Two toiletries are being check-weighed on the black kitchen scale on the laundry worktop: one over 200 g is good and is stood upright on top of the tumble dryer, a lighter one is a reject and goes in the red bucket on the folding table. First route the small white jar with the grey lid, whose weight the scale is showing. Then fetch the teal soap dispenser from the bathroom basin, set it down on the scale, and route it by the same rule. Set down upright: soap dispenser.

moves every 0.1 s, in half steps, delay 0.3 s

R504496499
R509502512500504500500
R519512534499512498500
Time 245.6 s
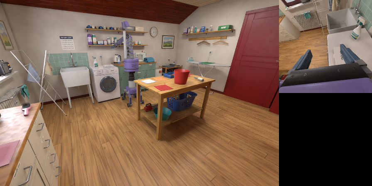C522 R336513988435557450443506582094e426450999

R529520555501518497500
R537526572500524496500
R543532582500528496500
R545536588500530496500
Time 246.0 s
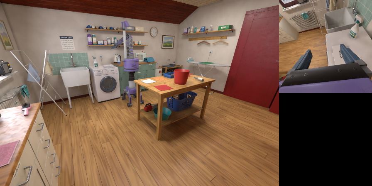C522 R338515993433558454447507585094e428451999

R547534591502530495500
R546534594502532495500
R546534594502532495500
R547534593502530493500
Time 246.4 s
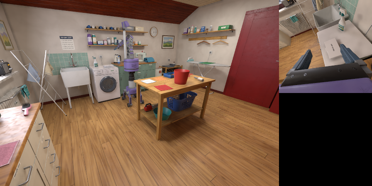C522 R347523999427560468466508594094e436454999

R547532593502532493500
R547534593502532495500
R547536593502532495500
R546536596502532493500
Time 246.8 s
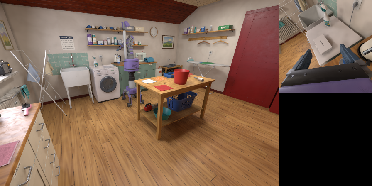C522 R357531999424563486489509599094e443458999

R546534596502532493500
R547532591502532495500
R549534591502532495500
R549536593502532495500
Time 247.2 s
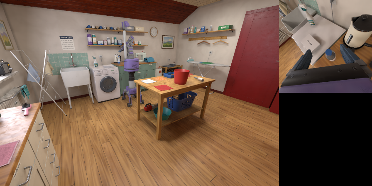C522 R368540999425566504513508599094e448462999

R547536593502532495500
R547534593502532493500
R549534593502532493500
R549534591502532495500
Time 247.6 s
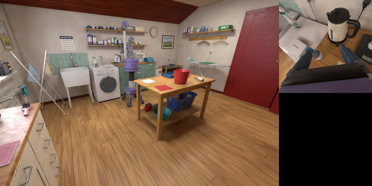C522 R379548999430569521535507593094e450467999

R549534591502532495500
R549534591502532493500
R547532591502532495500
R549534591502532495500
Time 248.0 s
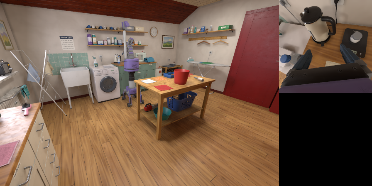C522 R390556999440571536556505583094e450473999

R546536590502532495500
R538540584502530495500
R522546577502522495500
R503554565503516497500
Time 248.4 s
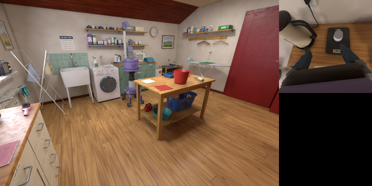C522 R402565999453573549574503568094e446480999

R487556552
R478556538502504499500
R477544530
R475538520
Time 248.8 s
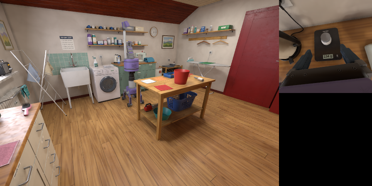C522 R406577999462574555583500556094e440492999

R481518511
R493504503
hold
R499498496
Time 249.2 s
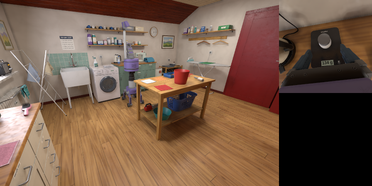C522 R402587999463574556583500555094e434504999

hold
hold
R499496496
R500494494
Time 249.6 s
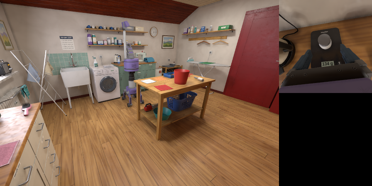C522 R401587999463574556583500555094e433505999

hold
R499494498
R499496498
hold
R498498501
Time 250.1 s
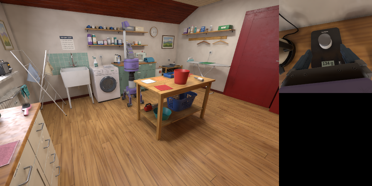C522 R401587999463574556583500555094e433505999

R488510515
R478526527
R471544536e463578522
R470552541
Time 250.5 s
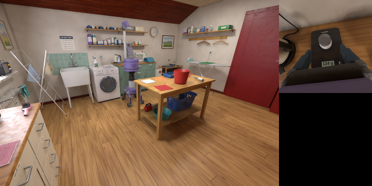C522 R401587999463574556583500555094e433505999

R474556533
R480548527
R484534521
R487522516
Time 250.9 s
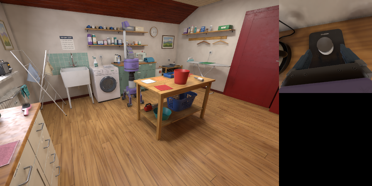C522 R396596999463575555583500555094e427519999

R494512507
R498500501
R501496497
R501496497500500500460
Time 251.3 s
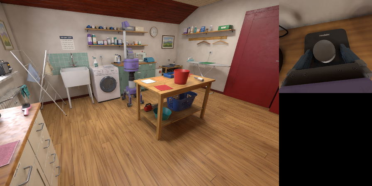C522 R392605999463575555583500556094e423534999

R501496497500500500460
R501496497500500500460
R501496497500500500461
hold
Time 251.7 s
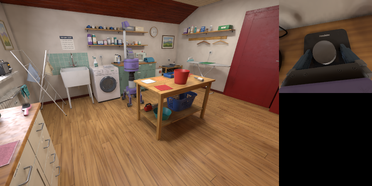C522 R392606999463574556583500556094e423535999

hold
hold
hold
hold
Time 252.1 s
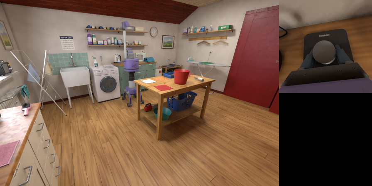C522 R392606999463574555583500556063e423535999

hold
R499470498
R500444496
R506424483
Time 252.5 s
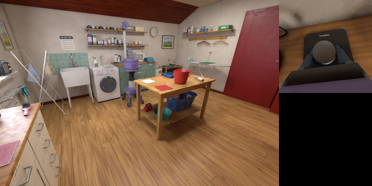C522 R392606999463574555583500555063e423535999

R515420467501498502500
R522426449501496502500
R529440434501494502500
R532444426503494501500
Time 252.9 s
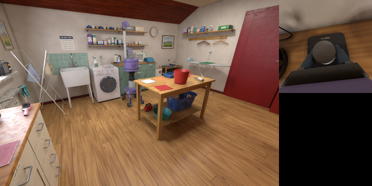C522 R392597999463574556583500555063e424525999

R532442420501492502500
R533438417501492502500
R536436414501492502500
R538434413501492502500
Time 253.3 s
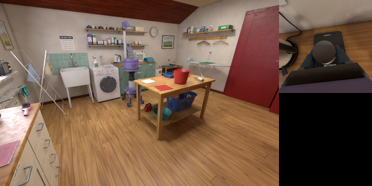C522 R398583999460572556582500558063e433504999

R538434413501492502500
R541434414501492502500
R540436413501492502500
R539438411501492502500
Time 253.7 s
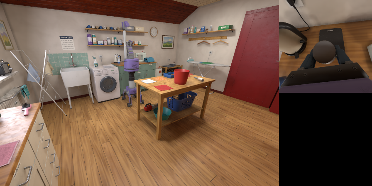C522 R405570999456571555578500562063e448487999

R537436411501492502500
R539436415501494502500
R539438415501492502500
R537442420501492502500
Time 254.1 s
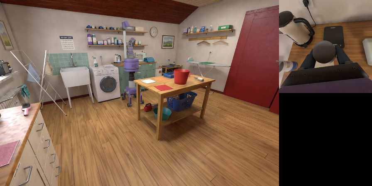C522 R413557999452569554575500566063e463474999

R532448431501494502500e541466433
R523458442
R519468454500496500500
R514476469
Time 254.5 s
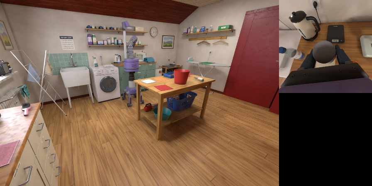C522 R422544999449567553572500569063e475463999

hold
hold
R499498498
R500496496501500502500
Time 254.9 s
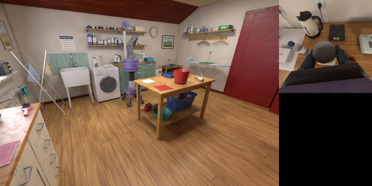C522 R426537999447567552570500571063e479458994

hold
hold
B497501501
B489503505
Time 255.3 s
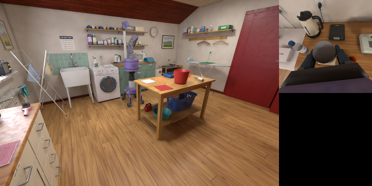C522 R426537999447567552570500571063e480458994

B476506511
B462508518
B451511522
B444512525
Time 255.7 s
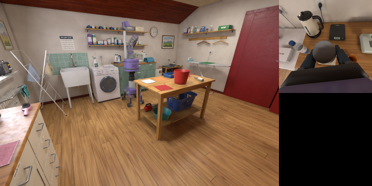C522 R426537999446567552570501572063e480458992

B441513527
B442512527
B445511525
B452510522
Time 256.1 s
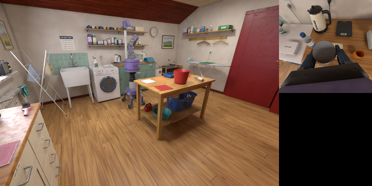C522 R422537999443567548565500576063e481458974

B463508517
B476505511
B490503505
B499502504
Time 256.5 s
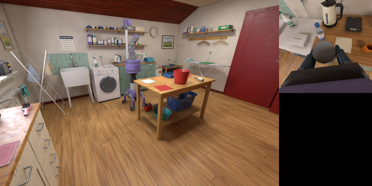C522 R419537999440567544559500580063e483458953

B503504509
B505508517
B506512525
B507515533
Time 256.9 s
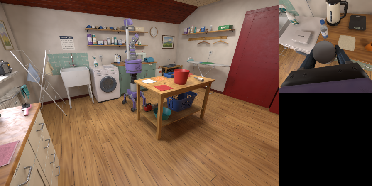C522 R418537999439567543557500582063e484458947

B508518540
B510521547
B511523553
B512526559
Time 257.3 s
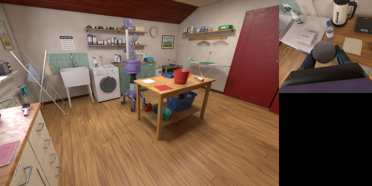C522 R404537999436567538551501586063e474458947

B513528564
B514530568
B514532573
B515534576
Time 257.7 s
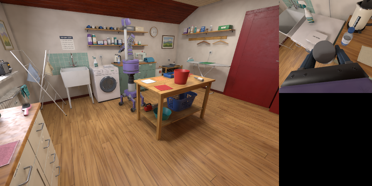C522 R373537995431567527537500593063e452458945

B516536579
B516537581
B516537583
B516537584
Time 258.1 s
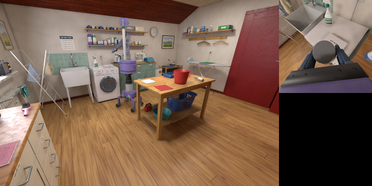C522 R336537968426567512516500599063e424458937

B516538584
B516537583
B516536581
B515536579
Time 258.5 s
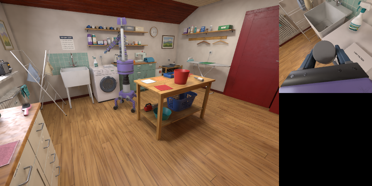C522 R301537928426567493491500600063e394458920

B515535577
B514533573
B514530569
B513528564
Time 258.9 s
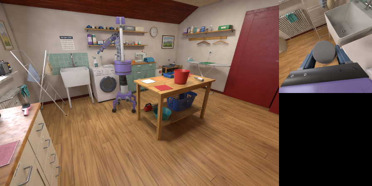C522 R278537882430567475467500594063e370458897

B512526558
B510523553
B509520547
B508518540
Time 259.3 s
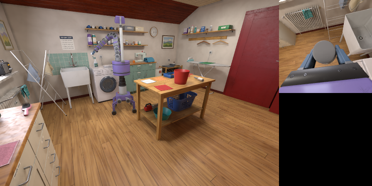C522 R268537838436567461448500585063e354458873

B507515532
B506511525
B504507518
B502504511
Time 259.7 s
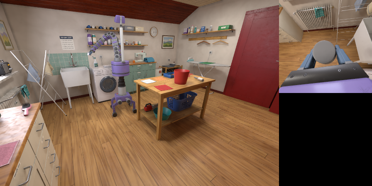C522 R266537808443567452436500577063e347458854

B502502505
B505502505
B509503511
B515505518
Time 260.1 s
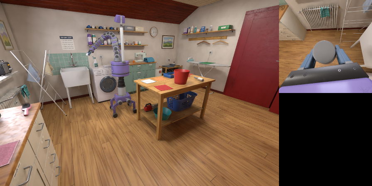C522 R267537795446567449432500573063e345458847

B522508525
B527510533
B532512539
B537514545
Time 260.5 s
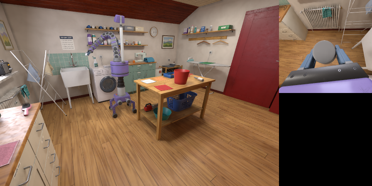C522 R264537790447567447429500571063e341458842

B542515551
B547517557
B551519562
B554521566
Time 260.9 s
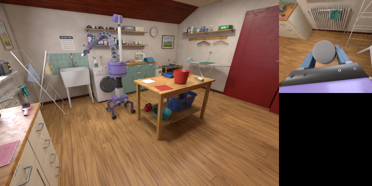C522 R258537763454567442422500562063e328458824

B557522570
B560524574
B563525578
B565527580
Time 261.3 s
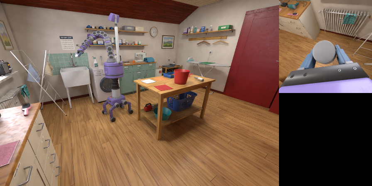C522 R254537720465567434412500547063e312458793

B566527582
B567528583
B568528584
B569528585
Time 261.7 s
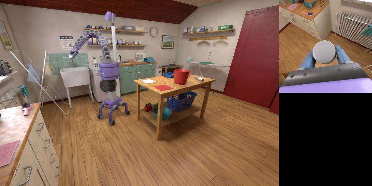C522 R261537666481567428403500525063e301458750

B568527585
B567527583
B566527582
B565526580
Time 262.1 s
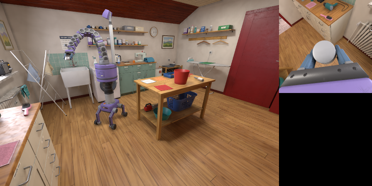C522 R283537610500567426400500500063e300458701

B563525577
B560524573
B556523570
B553521566
